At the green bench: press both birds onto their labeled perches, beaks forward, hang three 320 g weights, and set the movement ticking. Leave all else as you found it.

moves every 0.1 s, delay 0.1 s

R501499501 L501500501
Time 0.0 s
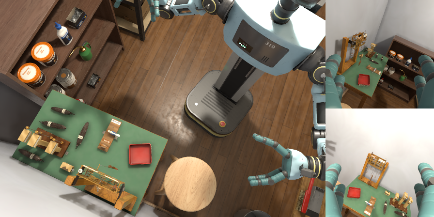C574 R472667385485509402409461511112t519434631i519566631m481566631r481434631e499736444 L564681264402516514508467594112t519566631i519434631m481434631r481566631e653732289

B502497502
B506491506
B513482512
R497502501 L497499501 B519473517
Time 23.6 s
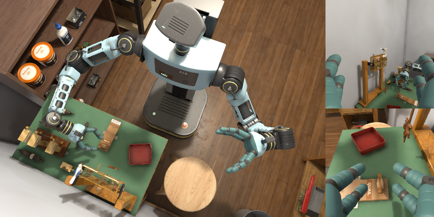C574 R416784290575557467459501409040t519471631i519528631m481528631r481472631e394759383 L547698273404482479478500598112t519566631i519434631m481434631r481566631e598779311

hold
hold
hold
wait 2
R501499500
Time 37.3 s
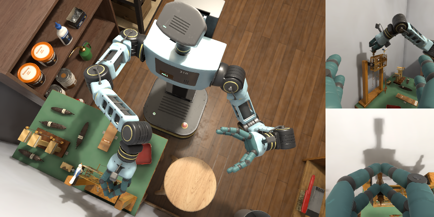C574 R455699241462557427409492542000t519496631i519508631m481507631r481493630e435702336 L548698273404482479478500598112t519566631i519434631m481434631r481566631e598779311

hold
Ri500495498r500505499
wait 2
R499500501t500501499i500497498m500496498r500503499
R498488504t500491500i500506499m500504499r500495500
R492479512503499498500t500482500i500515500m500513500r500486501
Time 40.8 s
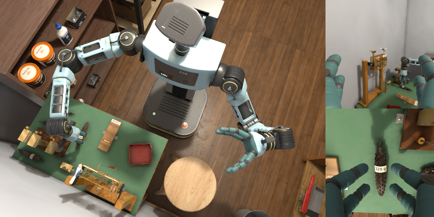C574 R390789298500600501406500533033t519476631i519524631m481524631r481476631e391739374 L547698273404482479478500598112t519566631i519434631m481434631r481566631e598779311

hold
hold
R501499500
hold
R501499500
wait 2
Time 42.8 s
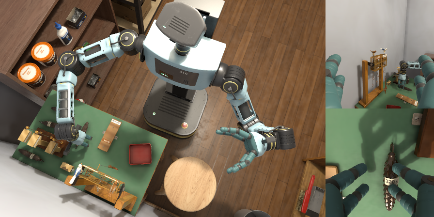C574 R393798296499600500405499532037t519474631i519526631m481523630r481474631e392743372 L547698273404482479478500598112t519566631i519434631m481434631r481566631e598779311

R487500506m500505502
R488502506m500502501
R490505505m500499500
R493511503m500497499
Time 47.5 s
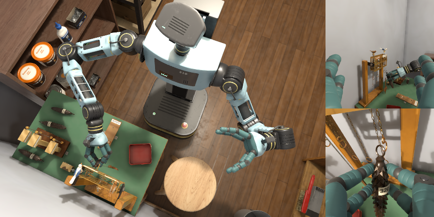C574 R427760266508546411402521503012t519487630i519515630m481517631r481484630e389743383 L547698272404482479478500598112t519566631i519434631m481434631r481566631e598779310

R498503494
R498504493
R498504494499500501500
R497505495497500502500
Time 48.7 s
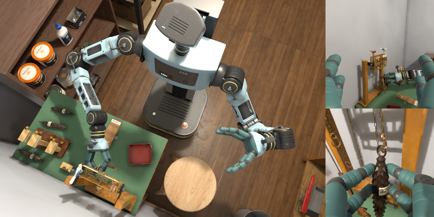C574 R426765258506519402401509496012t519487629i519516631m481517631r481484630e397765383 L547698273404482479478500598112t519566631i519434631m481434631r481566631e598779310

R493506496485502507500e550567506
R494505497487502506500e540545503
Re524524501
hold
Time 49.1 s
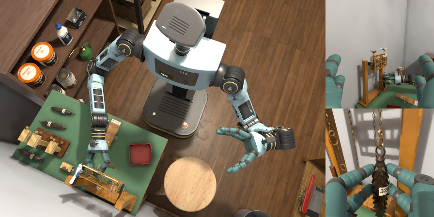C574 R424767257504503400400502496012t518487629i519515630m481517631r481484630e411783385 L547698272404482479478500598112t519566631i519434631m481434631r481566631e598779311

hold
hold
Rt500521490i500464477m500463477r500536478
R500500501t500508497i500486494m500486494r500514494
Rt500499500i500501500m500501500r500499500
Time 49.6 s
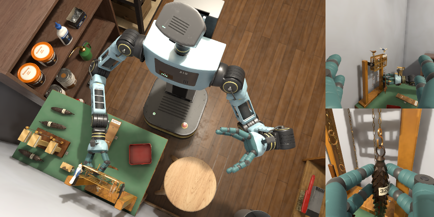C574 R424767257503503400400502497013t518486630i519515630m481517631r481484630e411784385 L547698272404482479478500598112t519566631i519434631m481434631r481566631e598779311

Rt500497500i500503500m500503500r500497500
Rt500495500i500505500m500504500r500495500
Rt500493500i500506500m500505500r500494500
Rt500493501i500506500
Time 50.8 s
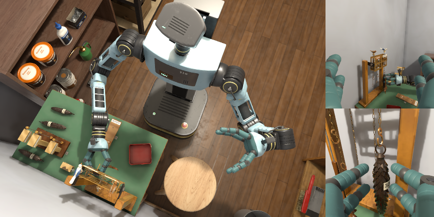C574 R424767262503503400400502497032t518476631i519524631m481524631r481476631e413786392 L547698272404482479478500598112t519566631i519434631m481434631r481566631e598779310

R481496548508502492500e501497541
R466494542517504485500e484482531
R455491533525508478500
R451490528530512475500e466465501
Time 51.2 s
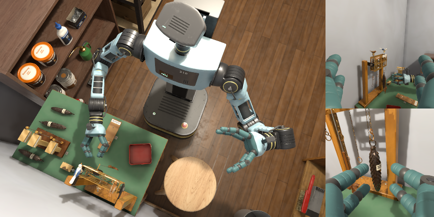C574 R416766277502515401401513500032t518476631i519524631m481524631r481476631e410782404 L547698273404482479478500598112t519566631i519434631m481434631r481566631e598779311

R452490527532518474500e467464491
R454491528531523476500
R458495531530528478500
R460498532528532481500
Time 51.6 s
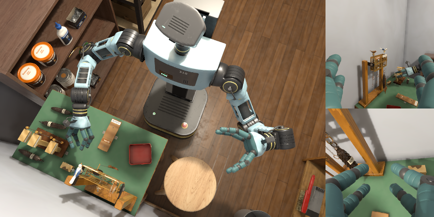C574 R400764286492550414411536529032t518476631i519524631m481524631r481476631e400771401 L547698273404482479478500598112t519566631i519434631m481434631r481566631e598779311

R462504533526536485500
R462510533524538489500
R462517532522540494500
R462524531521541498500
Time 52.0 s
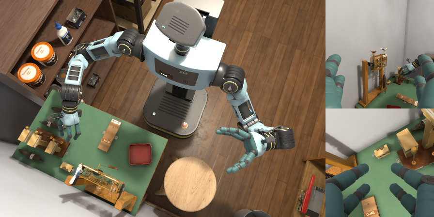C574 R386767298473576441439534572032t518476631i519524631m481524631r481476631e395763395 L547698273404482479478500598112t519566631i519434631m481434631r481566631e598779311

R460533529520542504500e491481486
R457540527519541510500e490477488
R452546525518537515500e491477489
R452546522515530517500e495484486
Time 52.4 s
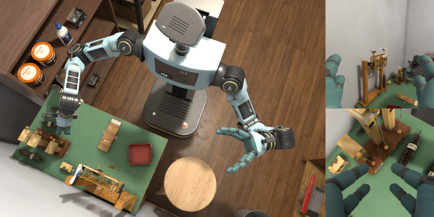C574 R369781309446583484485510598032t518476631i519524631m481524631r481476631e392757391 L547698273404482479478500598112t519566631i519434631m481434631r481566631e598779311

R465532515510519513500e498492488
R482516508e499496493
R495504503501503503500
R500500502
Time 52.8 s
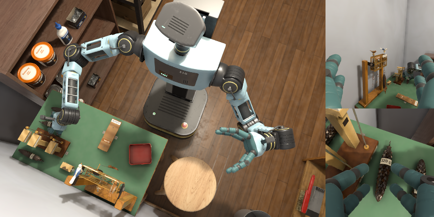C574 R360789312436577501501500600032t518476631i519524631m481524631r481476631e392754388 L547698272404482479478500598112t519566631i519434631m481434631r481566631e598779311

hold
R500499501
R498499501
R497499502
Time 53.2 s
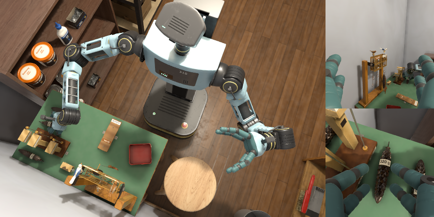C574 R360789313436576501501500600032t518476631i519524631m481524631r481476631e392754388 L547698273404482479478500598112t519566631i519434631m481434631r481566631e598779311

R497504502
R498510502
R499516501
R499519501
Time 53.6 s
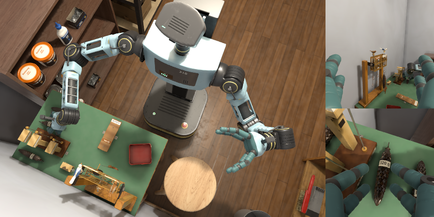C574 R359791313436576501501500600032t518476631i519524631m481524631r481476631e392755389 L547698273404482479478500598112t519566631i519434631m481434631r481566631e598779311

R500520501
R500518501
R501514501
R501510501
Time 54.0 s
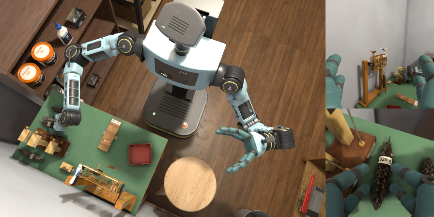C574 R358798313435576501502500600032t518476631i519524631m481524631r481476631e392757389 L547698273404482479478500598112t519566631i519434631m481434631r481566631e598779311

R501505500
hold
hold
hold
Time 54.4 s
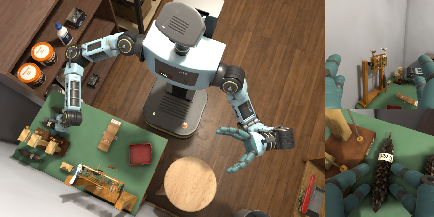C574 R359800313435576501501500600032t518476631i519524631m481524631r481476631e393757389 L547698273404482479478500598112t519566631i519434631m481434631r481566631e598779311

Rm500491500r500508500
Rm500485497r500515497
Rm500484496r500515497
Rm500484495r500515496
Rm500482492r500516494
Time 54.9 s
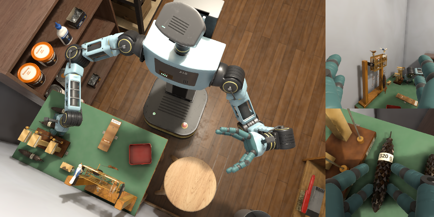C574 R359800313436576501501500600032t518476631i519524631m481517631r481484630e393757389 L547698273404482479478500598112t519566631i519434631m481434631r481566631e598779311

hold
hold
Rm500483493r500516494
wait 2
R504500501500499499500
R508500500500497499500
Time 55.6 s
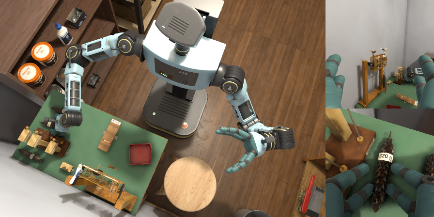C574 R359800313436576501501500600032t518476631i519524631m481516630r481484631e392757389 L547698273404482479478500598112t519566631i519434631m481434631r481566631e598779311

R514500500500496499500
R519500499500495500500
R524500499500494500500
R528499499500492500500
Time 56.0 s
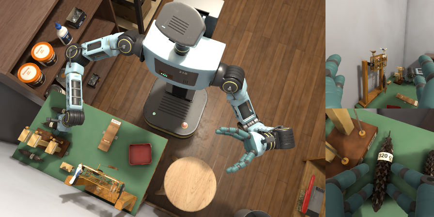C574 R363800313436577498497500600032t518476631i519524631m481516630r481484631e392757390 L547698273404482479478500598112t519566631i519434631m481434631r481566631e598779311

R530499499500492500500
R531499500500492500500
R531499500500492499500
R531499501500492499500
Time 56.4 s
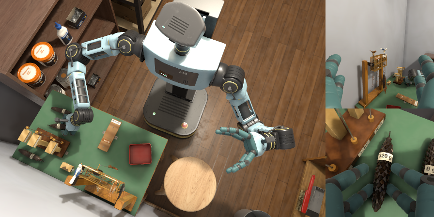C574 R374800312436577491487500599032t518476631i519524631m481516630r481484631e392757392 L547698273404482479478500598112t519566631i519434631m481434631r481566631e598779311

R531499502500492499500
R531499503500492500500
R531499504500492500500
R531499504500492500500
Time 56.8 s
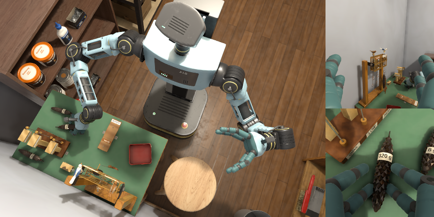C574 R384800312438577485477500597032t518476631i519524631m481516630r481484631e393758393 L547698273404482479478500598112t519566631i519434631m481434631r481566631e598779311

R531499505500492500500
R529499505500492500500
R521499504
R511499503500497499500
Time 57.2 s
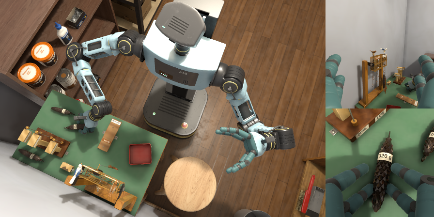C574 R395800314439577479468500595032t518476631i519524631m481516630r481484631e393758393 L547698273404482479478500598112t519566631i519434631m481434631r481566631e598779311

hold
hold
hold
Rm500511500r500489500
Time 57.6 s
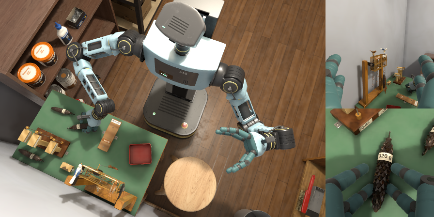C574 R396800314440577478466501594032t518476631i519524631m481516630r481484631e393758393 L547698273404482479478500598112t519566631i519434631m481434631r481566631e598779311

Rm500511499r500489499
Rr500490499
Rm500507500r500493500
Rm500501501r500499501
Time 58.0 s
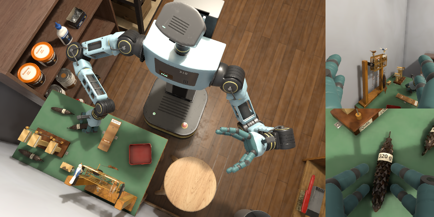C574 R396800314440577478466501594032t518476631i519524631m481527630r481473630e393758393 L547698273404482479478500598112t519566631i519434631m481434631r481566631e598779311

Rm500498501r500502501
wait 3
R500485500
R498471500501501499500
R489464499504503491500
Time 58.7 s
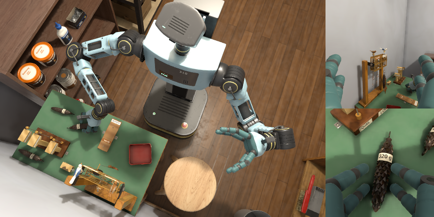C574 R396796314440577478466501594032t518476631i519524631m481524631r481476631e392757393 L547698273404482479478500598112t519566631i519434631m481434631r481566631e598779311

R480468500507506481500
R471479499509508470500
R467489498509510464500
R462498495509511460500
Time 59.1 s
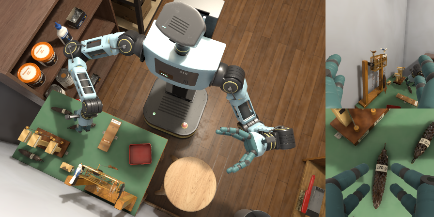C574 R388788314465593491475499597032t518476631i519524631m481524631r481476631e391753391 L547698273404482479478500598112t519566631i519434631m481434631r481566631e598779311

R462503494507512461500
R473503495504509473500
hold
R497500501500501497500
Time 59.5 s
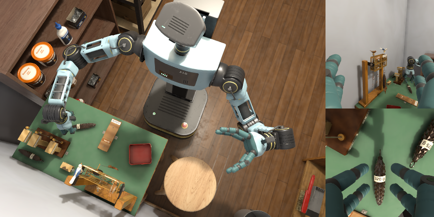C574 R379789312500600500486500599032t518476631i519524631m481524631r481476631e392753385 L547698272404482479478500598112t519566631i519434631m481434631r481566631e598779311

hold
hold
R509511502t500498500i500502500m500502500r500498500
R516522503
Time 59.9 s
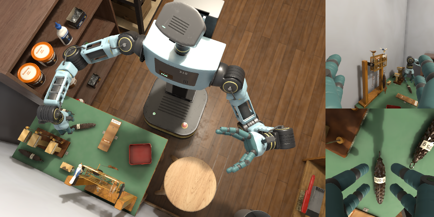C574 R379790312500600500486500599033t518476631i519525631m481524631r481476631e392754385 L547698273404482479478500598112t519566631i519434631m481434631r481566631e598779311

R518529503
R514529503
R508525502
R504520501
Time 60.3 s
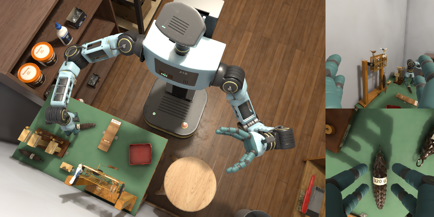C574 R384799313500600500486500599036t518474631i519526631m481526631r481474631e392756388 L547698273404482479478500598112t519566631i519434631m481434631r481566631e598779311

R502512499
R501505497
R502499495
R502495494
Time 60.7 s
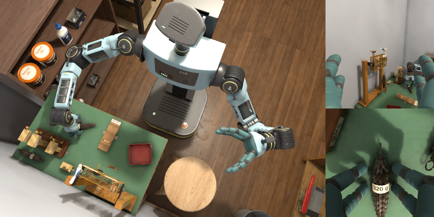C574 R384803312500600500486500599036t518474631i519526631m481526631r481474631e393757387 L547698273404482479478500598112t519566631i519434631m481434631r481566631e598779311

R501493494
R501492494
R501492494
R501493495m500499500
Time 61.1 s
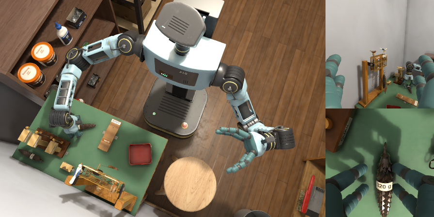C574 R385801310500600500486500599036t518474631i519526631m481527631r481474631e393758385 L547698273404482479478500598112t519566631i519434631m481434631r481566631e598779311

R501498499
R500503503
R500508505
R500510505
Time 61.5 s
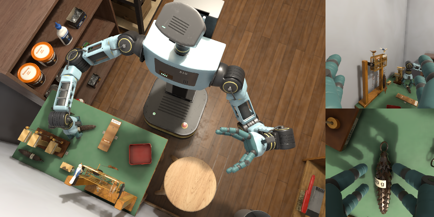C574 R385801309500600500486500599036t518474631i519526631m481526631r481474631e393758385 L547698273404482479478500598112t519566631i519434631m481434631r481566631e598779311

R500508504
hold
hold
hold
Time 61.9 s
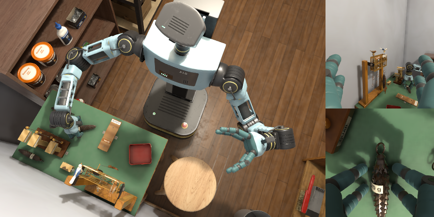C574 R385803310500600500486500599036t518474631i519526631m481526631r481474631e393758386 L547698273404482479478500598112t519566631i519434631m481434631r481566631e598779311

Rt500505500i500496500m500496500r500505500
hold
Ri500496500m500496500
Rt500504500i500496500m500496500r500505500
Rt500504500i500496500m500496500r500505500
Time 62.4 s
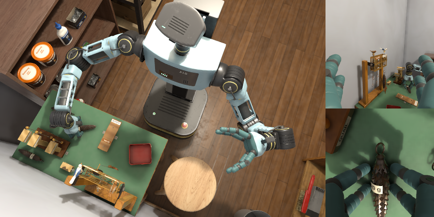C574 R385803310500600500486500599027t518479631i519522631m481522631r481479631e393758386 L547698273404482479478500598112t519566631i519434631m481434631r481566631e598779311

Rt500504500i500496500m500496500
Rt500504500i500496500m500496500r500505500
Rt500504500i500496500m500501500r500505500
Rt500504500i500496500r500499500
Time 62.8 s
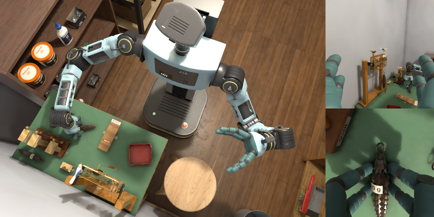C574 R385803310500600500486500599017t518485631i519518631m481521631r481483631e393758386 L547698272404482479478500598112t519566631i519434631m481434631r481566631e598779311

Rt500505498i500491497m500489497r500510496
Rt500517491i500472486m500469485r500528485
Rt500528483i500458471m500457472r500542470
Rt500530481i500456467m500455468r500544466
R501498501
R501495501t500528482r500543467
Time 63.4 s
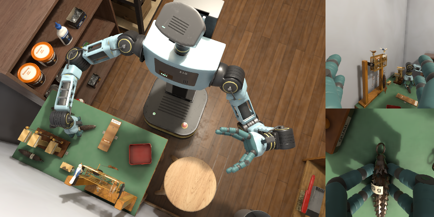C574 R385803310500600500486500599013t518487629i519516630m481518630r481485630e393758386 L547698272404482479478500598112t519566631i519434631m481434631r481566631e598779311

R501486501t500528483
R502475501499500499500
R512465501497500496500
R524458500495500493500
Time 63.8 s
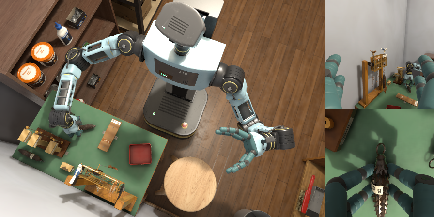C574 R385798310500600500486500599013t518487629i519516630m481518631r481485630e393756386 L547698272404482479478500598112t519566631i519434631m481434631r481566631e598779311

R538456500493500490500e495486506
R547455500491500488500e495486507
R553457499491500486500e496489506
R554457499491500486500e499496499
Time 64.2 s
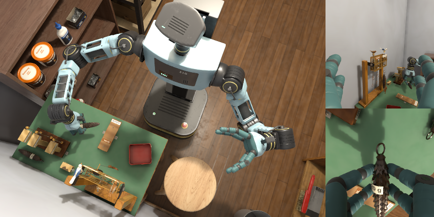C574 R398784310511599491486511598013t518487629i519516630m481518631r481485630e391752388 L547698273404482479478500598112t519566631i519434631m481434631r481566631e598779311

R555458497492500487500e500499493
R555458496493500488500e501500487
R557459494494500489500e500495483
R557460493495500490500e502495476
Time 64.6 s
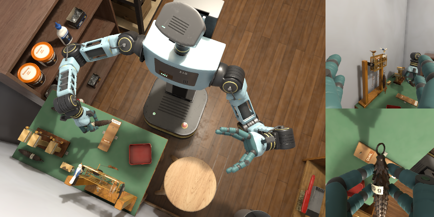C574 R417770308525595481489522597013t518487629i519516630m481518631r481485630e391751385 L547698273404482479478500598112t519566631i519434631m481434631r481566631e598779310

R558462491495500492500e504495470
R558463489496501494500e506493464
R559465486496501497500e509488457
R560466483496501500500e512480452
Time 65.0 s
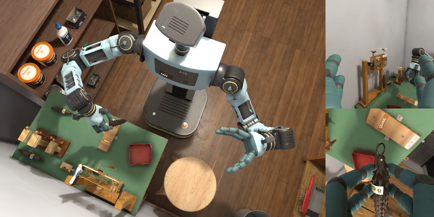C574 R437757305532592476492528596013t518487629i519516630m481518631r481485630e393748373 L547698273404482479478500598112t519566631i519434631m481434631r481566631e598779311

R561470479496501504500e517474447
R561473476496501508500e522467445
R561479472495502513500e529457444
R560484468493502518500e538449446
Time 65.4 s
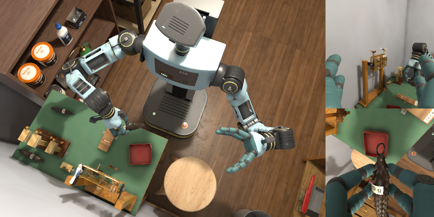C574 R458747297526592472491531595013t518487629i519516630m481518631r481485630e400738354 L547698272404482479478500598112t519566631i519434631m481434631r481566631e598779310

R555491463491501525500e545444451
R547499461489499530500e553447456
R534506461489497533500e553452466
R522510464490495534500e550460475
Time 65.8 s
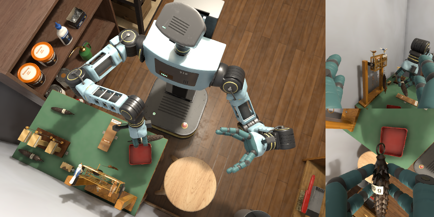C574 R476745284497593463481536591013t518487629i519516630m481518631r481485630e417719339 L547698272404482479478500598112t519566631i519434631m481434631r481566631e598779311

R508513469491494535500e544471482
R497514473493493535500e538479487
R487514477496492535500e532480493
R478513480499491535500t500527484i500456466m500455467e526482496
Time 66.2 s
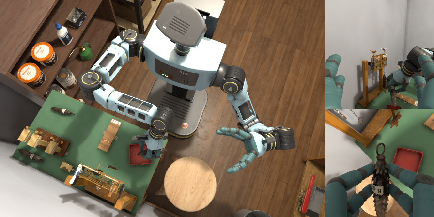C574 R478750273464581454460531586013t518487629i519516630m481518631r481485630e431710334 L547698272404482479478500598112t519566631i519434631m481434631r481566631e598779310

R470512483503491535500
R463511486505490535500
R457511488508490534500
R454510489510490533500
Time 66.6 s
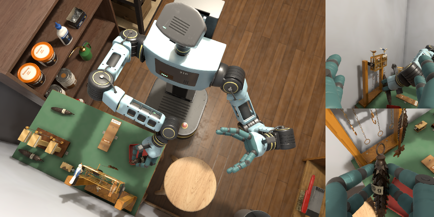C574 R465755266436559450440503580013t518487629i519516630m481518631r481485630e436707333 L547698272404482479478500598112t519566631i519434631m481434631r481566631e598779310

R456508489510491528500
R461507487509493522500
R471506483505496513500
R481505481
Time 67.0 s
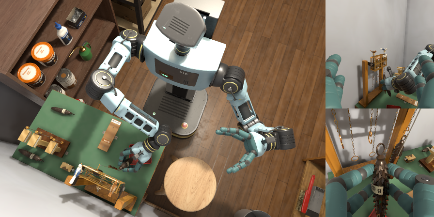C574 R451758260426545450436478574013t518487629i519516630m481518631r481485630e435707333 L547698272404482479478500598112t519566631i519434631m481434631r481566631e598779310

R490503486501499502500
R496501493
hold
hold
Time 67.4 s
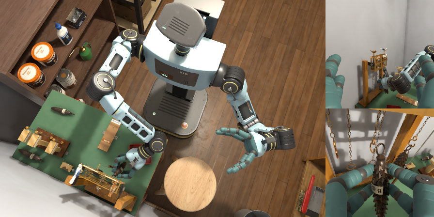C574 R449759256426544450436476573013t518487629i519516630m481518631r481485630e436709332 L547698272404482479478500598112t519566631i519434631m481434631r481566631e598779310

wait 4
R499499502
hold
hold
hold
R499503498
R498506495
